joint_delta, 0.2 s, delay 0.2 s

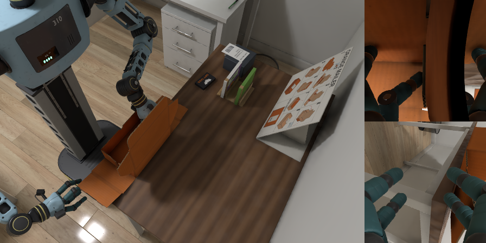R joints -16 42 -4 77 115 -75 -121, 328 -272 773, 17 89 -41, -1 42 91, 50, tips 19 -33 131, 19 33 131, -19 33 131, -19 -33 131. L joints 19 36 -65 117 -5 -77 -18, 433 104 825, 63 1 -78, -3 100 -1, 110, tips 17 63 131, 19 -64 130, -19 -6 130, -19 8 130. Torso joints 746. Base. Camera 819 -337 1776, -29 46 -84, 83 56 1

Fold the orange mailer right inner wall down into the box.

R523592477617501457630501t500500500i500499500m500500500r500500500 L496498495490493505504497t502499500i500502502m500514492r500488495 T498 B500500500
